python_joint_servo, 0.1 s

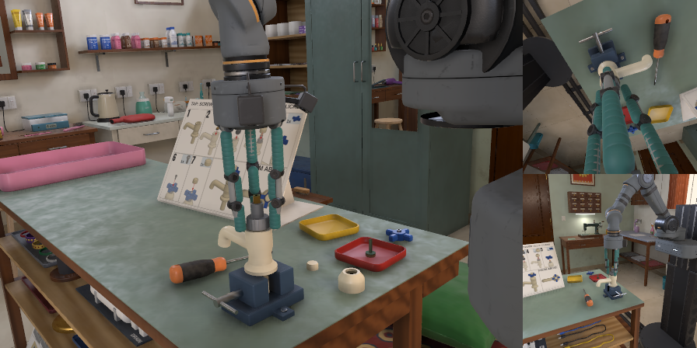R joints -24 30 31 117 -10 38 -128, 531 25 142, -1 0 -100, 92 39 -1, 41. Torso joints 809. Base. Camera 24 435 365, 75 -62 -24, -65 -76 -6
arm.servo_j([-0.413, 0.523, 0.536, 2.043, -0.178, 0.658, -2.241])
arm.gripper.move(0.041)
torso.move(0.809)
base.move(0.000, 0.000, 0.000)

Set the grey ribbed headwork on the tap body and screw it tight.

arm.servo_j([-0.411, 0.520, 0.536, 2.043, -0.177, 0.659, -2.254])
